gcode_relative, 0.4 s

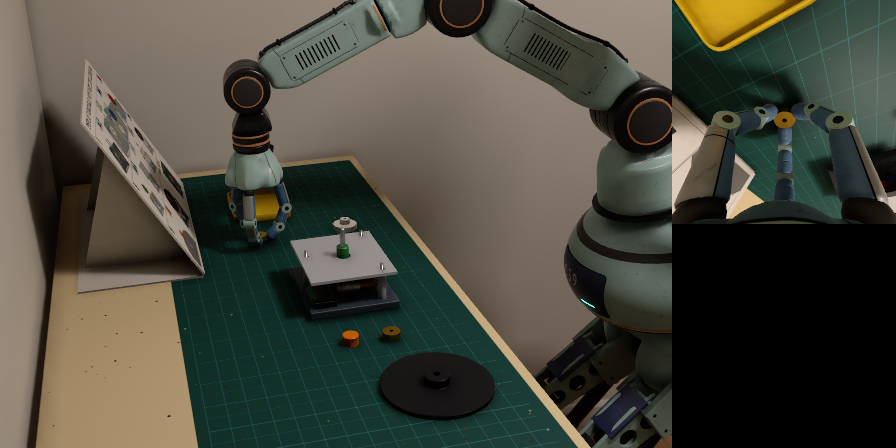R 601 -60 17, -1 0 -100, -60 80 1, 19, tips 0 -17 146, 16 9 146, -15 10 146. Base. Camera 779 1306 621, -20 -90 -40, -97 23 -3

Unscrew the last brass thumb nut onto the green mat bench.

G91 G1 X-0.2 Y0.2 Z-4.3 A-0.3 B-0.1 C-0.1 S18.1
M100 (thumb) 0.0 -8.3 3.3
M100 (index) 15.1 6.8 7.0
M100 (middle) -14.1 7.1 6.0
